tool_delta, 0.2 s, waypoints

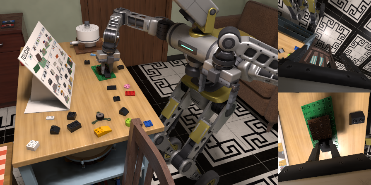R -160 654 1127, -15 98 8, 90 11 42, 31. L 268 482 671, 0 100 0, 58 0 -82, 110. Base. Camera 1509, 1 57 82, 100 -2 0

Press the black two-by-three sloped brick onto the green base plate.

R501498502500500500488 L500500500 B500500500
